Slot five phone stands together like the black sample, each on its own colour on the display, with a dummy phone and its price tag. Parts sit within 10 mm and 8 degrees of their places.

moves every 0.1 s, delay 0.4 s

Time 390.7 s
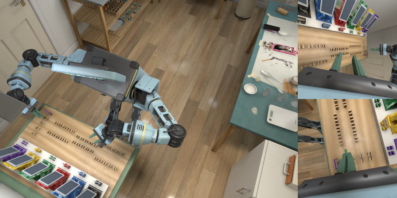C560 R317824408535591477456494410003e298779499 L417793358428570498444444561031e532769354

R523503450495500503500
R523502450495500503500
R523502450494500502500
R523502451494501502500e513496456
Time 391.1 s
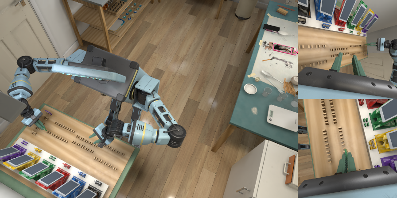C560 R327824386532590470457486411003e296775481 L417793358428570498444444561031e532769354

R522505452494501503500
R516516458493500503500
R510528468493500503500
R503526482495500502500
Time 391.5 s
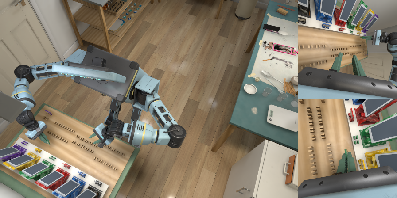C560 R338825364529589464458477412003e300774460 L417793358428570498444444561031e532770353

R499517494497500501500
R498508499498500501500
hold
hold
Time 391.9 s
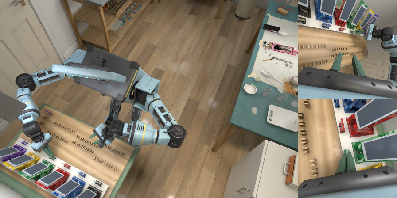C560 R344833348525586456459468415003e305776445 L417793358428570498444444561031e532769354

hold
hold
R500501500
R500502500
R500503501
